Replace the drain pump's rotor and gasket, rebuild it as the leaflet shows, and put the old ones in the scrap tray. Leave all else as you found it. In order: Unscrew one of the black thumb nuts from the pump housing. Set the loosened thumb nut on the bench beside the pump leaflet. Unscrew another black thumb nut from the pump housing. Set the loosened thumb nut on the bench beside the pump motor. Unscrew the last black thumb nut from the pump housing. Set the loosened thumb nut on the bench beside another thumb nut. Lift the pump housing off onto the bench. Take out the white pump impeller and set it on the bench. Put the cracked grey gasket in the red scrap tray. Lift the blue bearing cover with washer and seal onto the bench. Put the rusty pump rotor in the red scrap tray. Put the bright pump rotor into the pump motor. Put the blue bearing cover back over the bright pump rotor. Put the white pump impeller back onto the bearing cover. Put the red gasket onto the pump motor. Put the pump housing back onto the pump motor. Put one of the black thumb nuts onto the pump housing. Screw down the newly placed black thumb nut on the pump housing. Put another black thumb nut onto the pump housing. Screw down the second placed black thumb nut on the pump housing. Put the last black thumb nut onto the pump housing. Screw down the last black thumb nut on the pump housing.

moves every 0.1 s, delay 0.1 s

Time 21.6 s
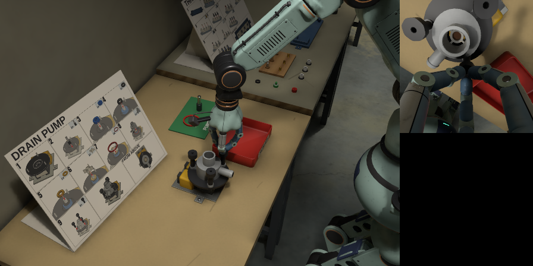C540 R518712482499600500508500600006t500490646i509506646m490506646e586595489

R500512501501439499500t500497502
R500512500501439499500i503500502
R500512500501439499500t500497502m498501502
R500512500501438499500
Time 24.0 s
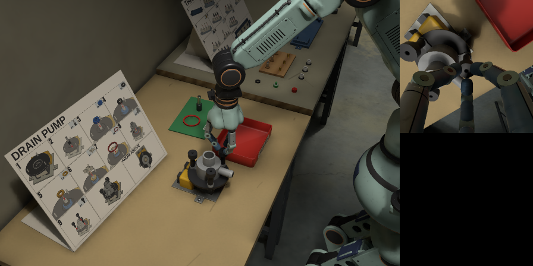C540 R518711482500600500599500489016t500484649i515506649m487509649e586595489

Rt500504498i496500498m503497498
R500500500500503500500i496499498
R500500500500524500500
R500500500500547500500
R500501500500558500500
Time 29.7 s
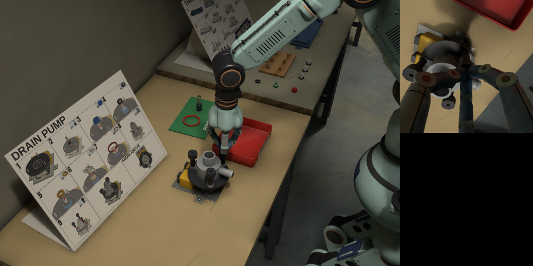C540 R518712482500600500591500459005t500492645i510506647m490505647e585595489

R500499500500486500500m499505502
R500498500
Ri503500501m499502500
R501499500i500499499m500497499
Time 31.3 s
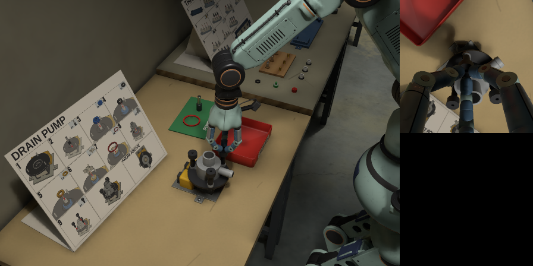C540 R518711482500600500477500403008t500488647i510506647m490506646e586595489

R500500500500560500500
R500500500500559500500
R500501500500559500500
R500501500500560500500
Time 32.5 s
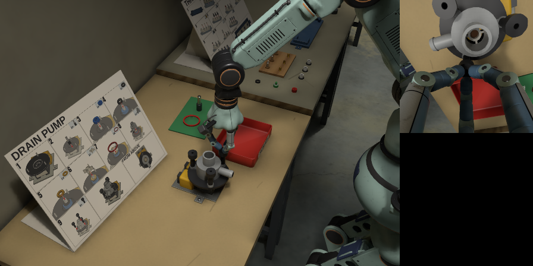C540 R518711482500600500478500598008t500488647i510506647m490506646e586595489

R500501500500559500500
R500501500500560501500
R501500500500559501500
R501501500500556500500
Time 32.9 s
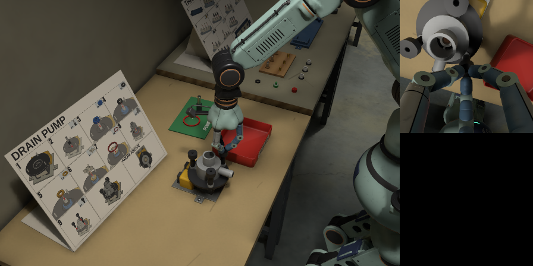C540 R518711482500600500562500578008t500488647i510506647m490506646e586595489

R500507500500535500500
R499512500500509500500
R500512500500477500500
R500512500500452499500
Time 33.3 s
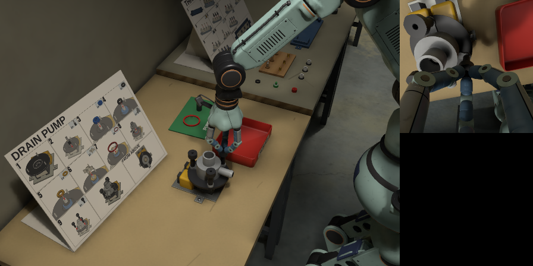C540 R518712482499600500593501537007t500489646i510507646m490506646e586595489

R500512500501441499500i501499501m500500501
R500512500501439499500
R500511500500438499500t500498501i501498501
R500512500500439499500
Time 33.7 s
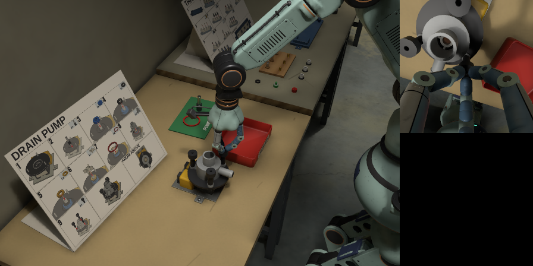C540 R518712482499600500540500592007t500489646i509507646m490506646e586595489

R500512500501439499500
R500512499501439499500i502498501
R500512499501439499500
R501512500500438499500t500498502m501501502
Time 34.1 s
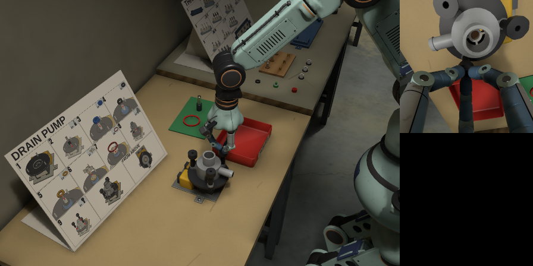C540 R518712482499600500454500589007t500489646i509506646m490505646e586595489

R501512500500439499500
R500512500501439499500
R500512499501439499500
R500512500500438499500
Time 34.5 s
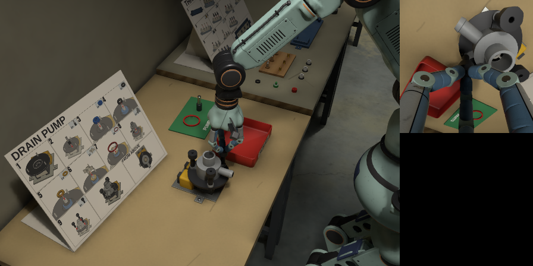C540 R518712482499600500402499520006t500489646i510506646m490505646e586595489

R501512500500438499500i502499502m499502502
R501512500500439499500
R500512500501439499500t500497502i503499502m499503502
R500512500501438499500i503499501m499503501
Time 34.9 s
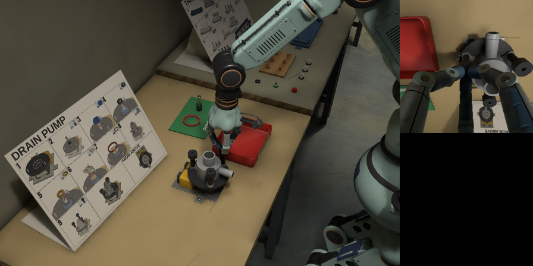C540 R518712482499600500423499436006t500489647i509505647m490504647e586595489

R501512500500439499500m499504501
R501512500500439499500
R500512500500438499500i504500501
R500512500500438499500
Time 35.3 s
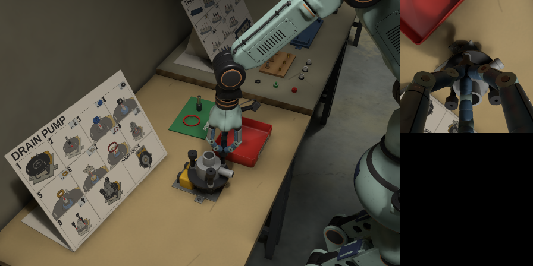C540 R518712482499600500502500400006t500489647i509506646m490505646e586595489

R500512500500439499500m499504502
R500512500500439499500t500496502i504499502
R500511499500439499500
R501510500500442499500t500495502m498504502
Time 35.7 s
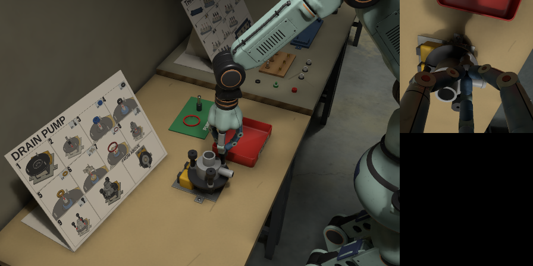C540 R518712482499600500580501439006t500490646i510506646m490505646e586595489

R501504500500464499500
R500498500500486500500
R500497500i504500502m498504502
R500498500t500499500i501501500m499500500
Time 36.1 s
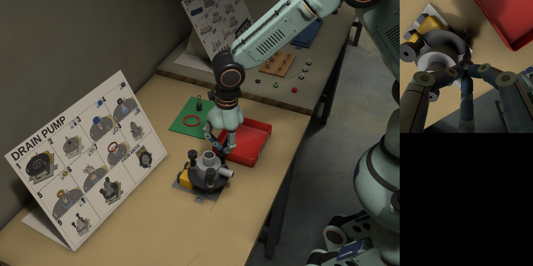C540 R518711482500600500599500489011t500486648i512505647m490508647e586595489

Rt500503499i498501499m501498499
Ri497501499m501497499
Rt500497499i503503499m496501499
Rt500487499i511507499m488506499
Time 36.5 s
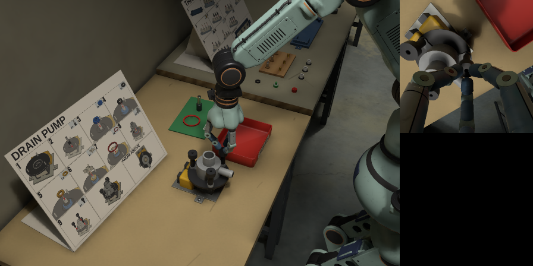C540 R518711482499600500599501490010t500487647i512506647m489507647e587594489

hold
Ri508505500
hold
hold
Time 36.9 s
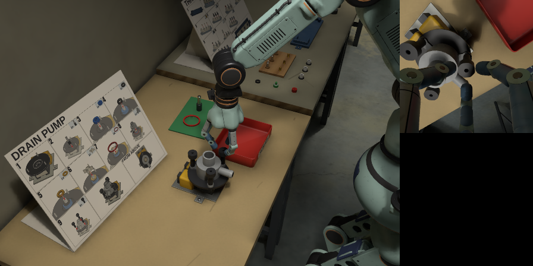C540 R518711482499600500600501490033t500475646i521512646m479513646e587594489

hold
R500505500
R500510500
R500512500500500499500
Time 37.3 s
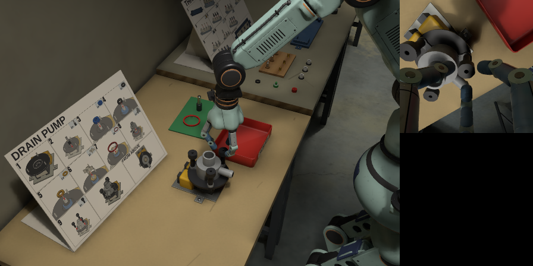C540 R518712482499600500600501490036t500474646i522513646m478513646e586595489

R500511500
hold
R501502500
hold
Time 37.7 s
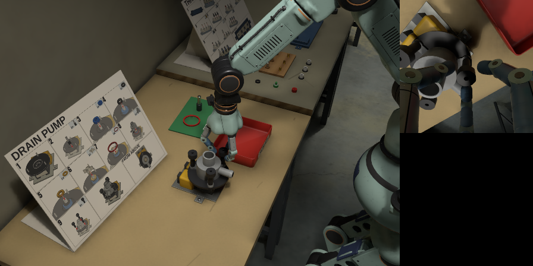C540 R518716482500600500600500490036t500474646i522513646m478513646e584597489

hold
Rt500504500i496498500m504497500
hold
Rt500504500i496498500
Rt500504500i496498500m504498500
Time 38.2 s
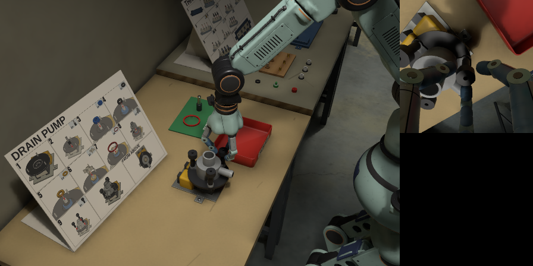C540 R518716482500600500600500490029t500478646i519511647m481511646e584596489

Rt500504500i496498500m504498500
Rt500504500i496498500m504498500
Rt500502499i497498499m502499499
Rt500506497i491495495m509495495
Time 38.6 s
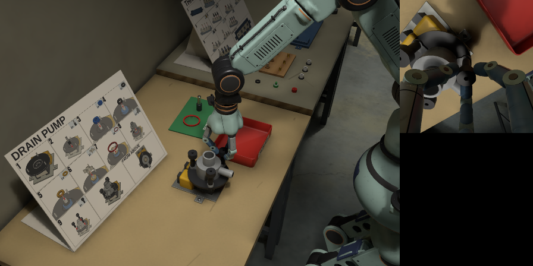C540 R518715482500600500600500490024t500480647i517510647m483510647e584596489

Rt500511495i485491492m514492492
Rt500513494i484491491m516491491
hold
hold
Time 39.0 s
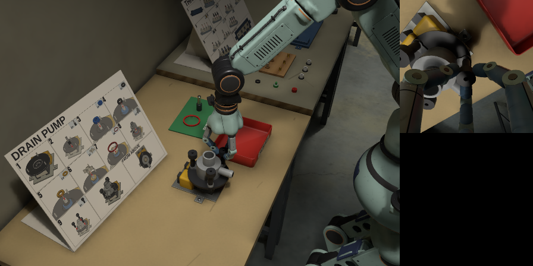C540 R518716482500600500600500490021t500481646i515509646m484509646e584597489

R500499499
R500492499
R499485500500501500500
R498484503500507500500
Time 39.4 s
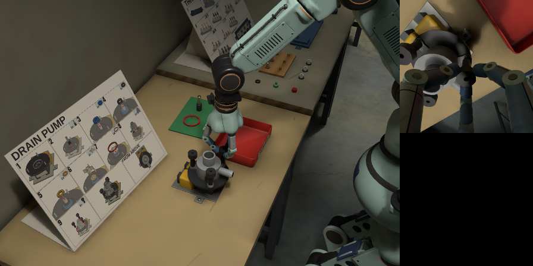C540 R518713482500600500599500490021t500481646i515509646m484509646e585596489

R495487506500515500500
R489489512500528500500
R483492518500540500500
R477497524500547500500
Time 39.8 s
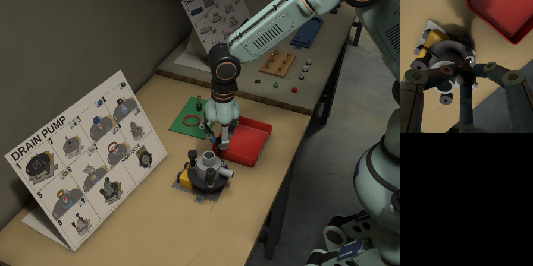C540 R514708486500600500591500460021t500481646i515510646m484509646e586595490

R472501529500550500500i486490492
R471504530500552500500
R473507528501552500500
R476510525501552500500
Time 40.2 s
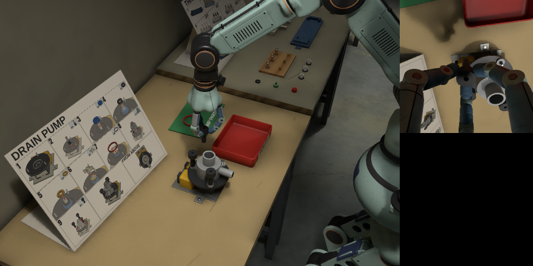C540 R503708498500600500538499408021t500481646i516509646m484509646e579601494

R478513523501552501500
R482516520500551501500
R485520517500551501500
R488523513500551501500
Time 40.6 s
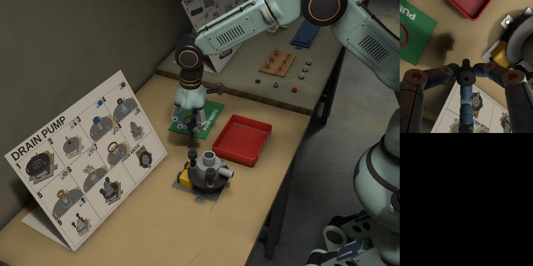C540 R494714508500600500463500407021t500481646i516509646m484509646e571610499

R490526510501550500500
R493526506500540500500
R496525503500529501500
R499519502500516501500
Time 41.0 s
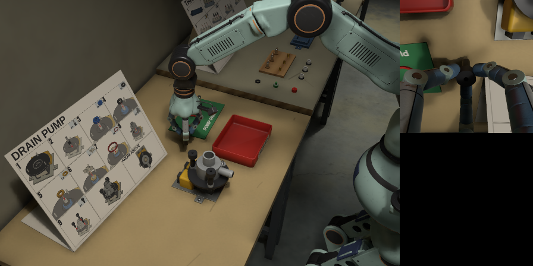C540 R490726512501600500414500450021t500481646i516509646m484509646e565619501

R500514501500506500500
R500511500
R500509500
R500505500500500501500
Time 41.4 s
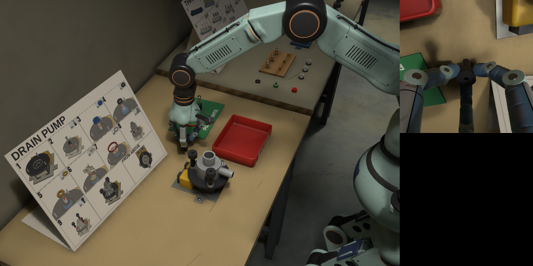C540 R490732512501600500409500459021t500481646i516509646m484509646e563623501

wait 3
Rt500506497i492495496m508496496
Rt500501500i499500500m501500500
Rt500498500i502501500m498501500
Rt500496500i504502500m497502500
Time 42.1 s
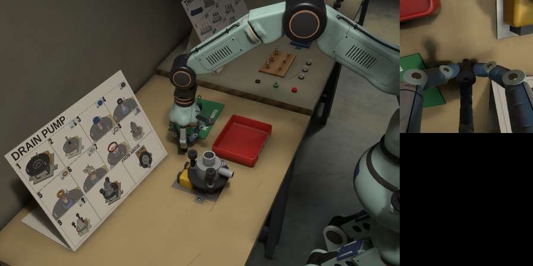C540 R490732512500600500409500459023t500480646i516510646m483510646e563623502

Rt500494500i506503500m495503500
R500501500t500494500i506503500m495503500
Ri504502500
Rt500499500
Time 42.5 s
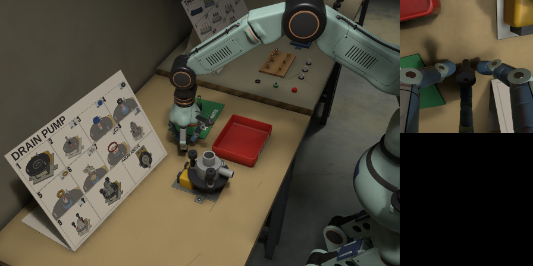C540 R490733512500600500409500459035t500474646i522513646m478512646e563623502

R500497500
R500491500
R500487500
R500486500
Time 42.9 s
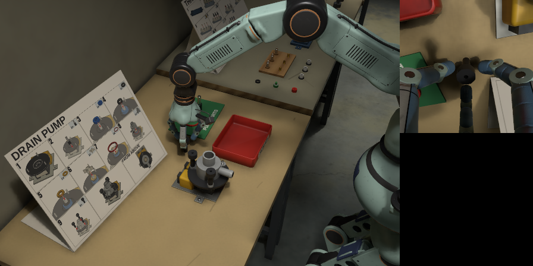C540 R490730512500600500409500459037t500474646i523513646m477513646e563622502

R500489500
hold
hold
hold
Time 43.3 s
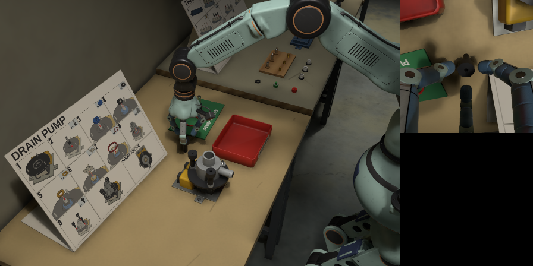C540 R490727512500600500409500459037t500474646i523513646m477513646e565620501

R500493499500505500500t500511500i490495500m509495500
R501486498500512500500
R502479496500524500500t500512500i490494500m510495500
R503476492500536500500t500505500i495497500m504498500
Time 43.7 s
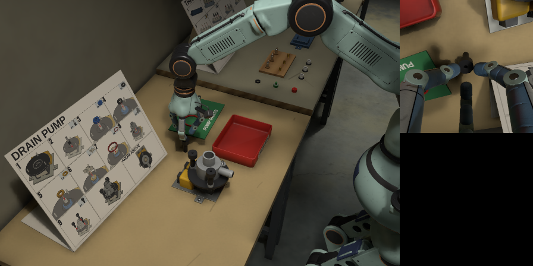C540 R490723511500600500404500471020t500483646i516509647m484509646e566618501

R505476487500545500500t500504500i496497500m504498500
R507479483500552500500t500501500i499499500m502499500
R508481479500555500500t500503498i495497497m504497498
R510483474500555500500t500501500i498499500m502498500
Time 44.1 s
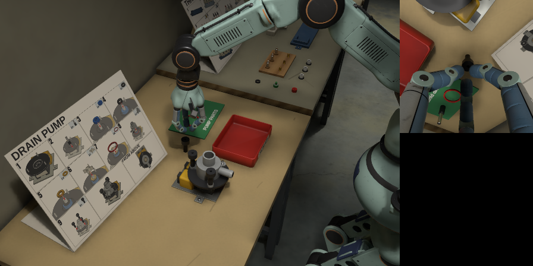C540 R493713505500600500408499540011t500488646i512506647m488507646e570612498

R512486469500555500500t500502499i496498498m503498498
R513488466499555500500t500505498i494497497m506497497
R514491462499556500500t500499501i501501501m499501501
R516494459499556500500t500501500i499499500m501499500
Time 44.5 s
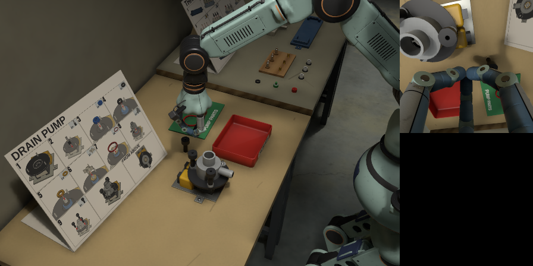C540 R498707492500600500467500594001t500491645i507504644m492504644e575605493

R517497457500556500500t500503499i495497498m505497498
R516498458500555500500t500498501i502501501m499501501
R515501460499554500500
R513504465499552500500
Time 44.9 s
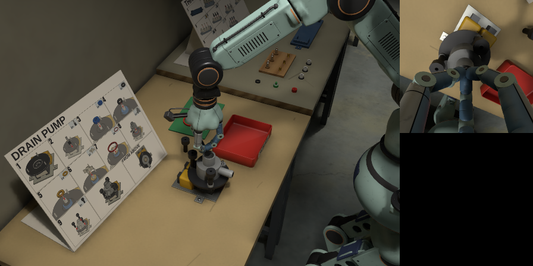C540 R505706473500600501547500588003t500490646i507504645m492504645e579600485

R510507474500542500500
R507510483500530500500
R503512491499517500500
R501513497
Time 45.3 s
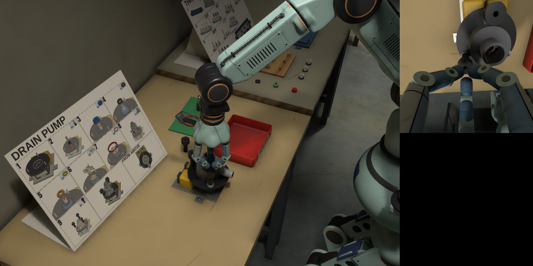C540 R509709463500600501587500550007t500488647i510506646m490506646e580600481

R500508500500501500500
R500503500
hold
hold
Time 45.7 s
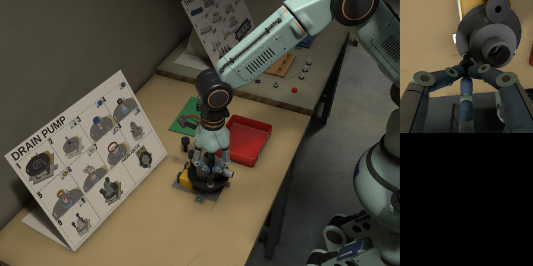C540 R509712463500600500588500548007t500488647i510506646m490506646e579601480

R500507500
R500513500500496500500
R500511500500477500500
R500511500500456499500
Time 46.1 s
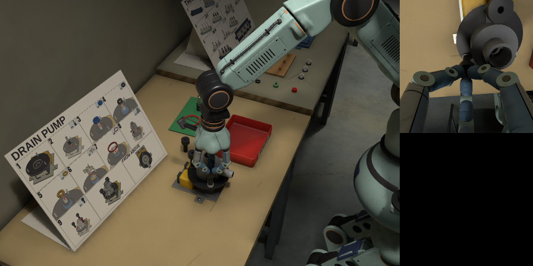C540 R509713463499600500585500553007t500488647i509505645m490505645e579601480

R500511500500447499500t500501499m499501501
R500511500500444499500t500505498i497498499m503498499
R500511500500443499500t500508497i493496497m507496497
R500510500500443499500t500509496i491495496m509495496
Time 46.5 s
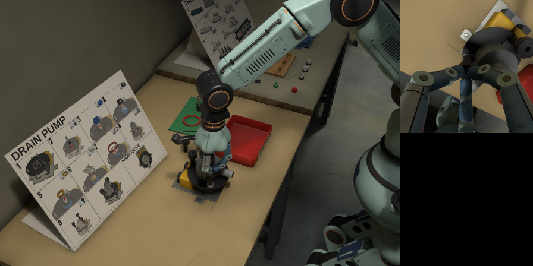C540 R509713463500600500523500597006t500488646i508505645m490505645e579601480

R500510501501444499500i493495496
R501509502501444500500
R500509503501444499500
R500509503501444499500
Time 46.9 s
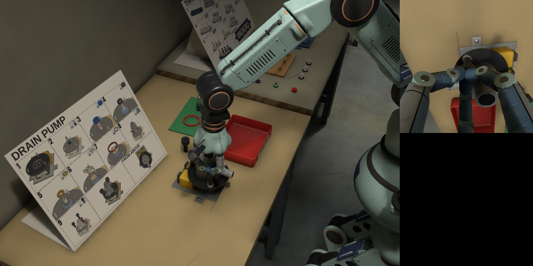C540 R509713462499600500443500582000t500491645i505503644m493503644e579601480

R499509502501444499500i495497497
R498509502500443500500
R498509502500444500500
R498509502501443500500
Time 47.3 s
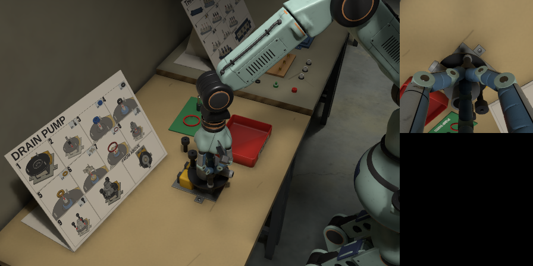C540 R509713462500600499400500503000t500491645i505503643m493502644e578601480

R497509501501444500500
R497509501500444500500
R497509500500444500500
R497509499500443500500
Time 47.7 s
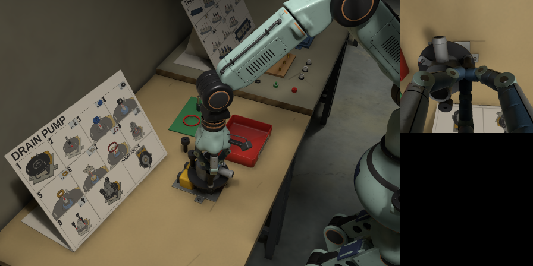C540 R510713463501600500423500436000t500490645i505503643m493502643e578602480

R497509499500443500500
R497509498499444500500
R498509498499443500500
R498509497500443500500
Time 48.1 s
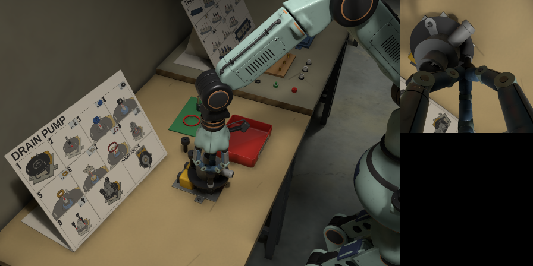C540 R509713463500600500496500400000t500490645i505502643m493502643e578602480

R499509497500444500500
R500509497499444499500
R500509497499443499500
R501509497500444499500
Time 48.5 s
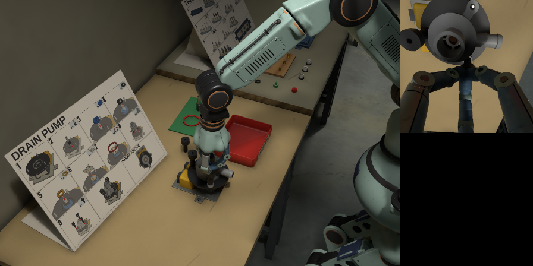C540 R508713463500600501572501430000t500490645i505503643m493502643e578601480

R502509497500444499500
R502508497500447498500
R502501498500467498500
R503495498499488499500
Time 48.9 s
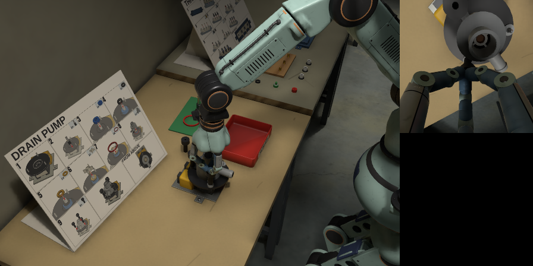C540 R508713463499600501600501500000t500490645i506502643m493502643e578601480

R503494499t500498501i505503503m497504503
R502496500
hold
hold
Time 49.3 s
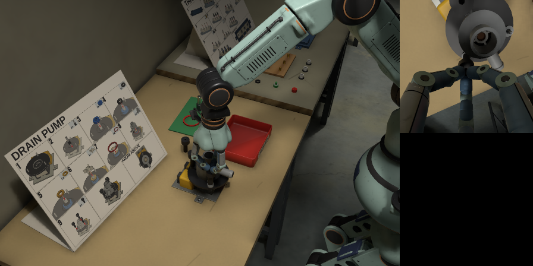C540 R509711463500600500600500504006t500489646i509505646m491505646e580601480

hold
hold
R500500500500524500500
R500501500500549500500
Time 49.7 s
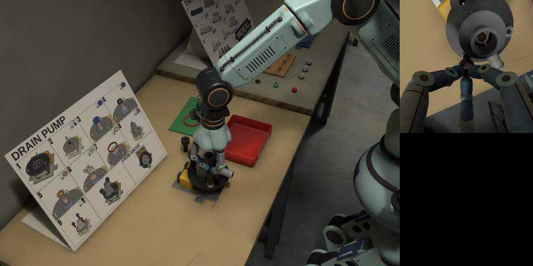C540 R509711463500600500600500499007t500488646i510505646m491506646e579601480

R500501500500559500500
R500500500500560500500
R500500500500559500500
R500500500500559500500
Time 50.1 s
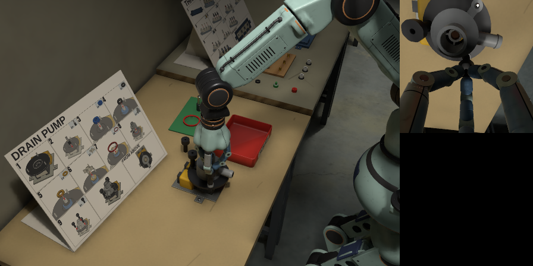C540 R509711463500600500564500423007t500488646i510505646m491506646e579601480

R500500500500560500500
R500500500500560500500
R500501500500560500500
R500501500500559500500
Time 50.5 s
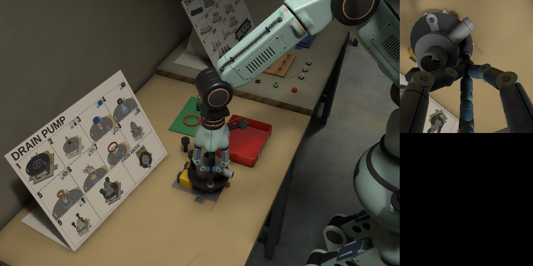C540 R509711463500600500480500402007t500488646i510505646m491506646e579601480

R500500500500560500500
R500500500500560500500
R500500500500560500500
R500500500500560501500
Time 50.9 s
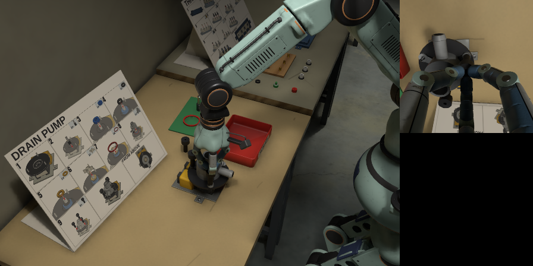C540 R509711463500600500411501454007t500488646i510505646m491506646e579601480

R500501500500560501500
R500501500500560500500
R500500500499560500500
R500500500500559501500
